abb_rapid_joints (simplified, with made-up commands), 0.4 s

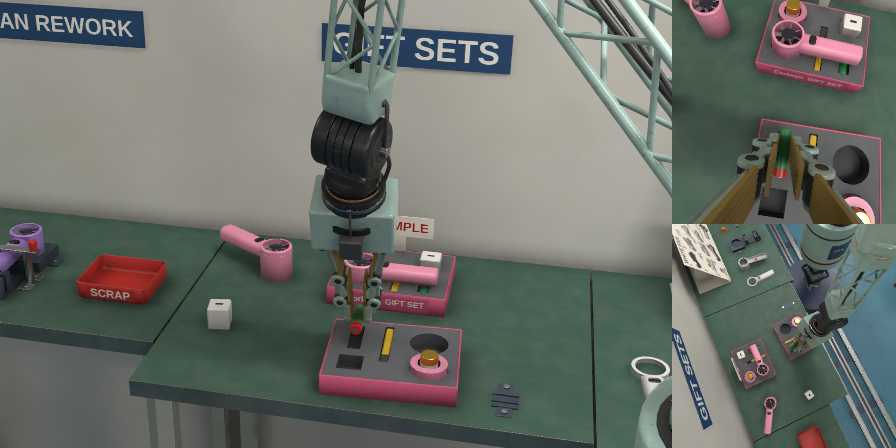R joints 35 45 128 71 -16 -22, 522 -457 92, 2 -34 -94, -100 -8 1, 16. Torso joints 191. Base. Camera 283 893 890, 18 -88 -43, -98 -21 1
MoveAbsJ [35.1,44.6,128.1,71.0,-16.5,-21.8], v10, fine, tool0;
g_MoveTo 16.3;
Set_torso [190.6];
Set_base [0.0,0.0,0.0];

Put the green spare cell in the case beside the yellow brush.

MoveAbsJ [34.9,46.1,128.0,66.3,-17.1,-15.6], v50, fine, tool0;
g_MoveTo 0.0;
Set_base [-0.1,0.0,0.0];
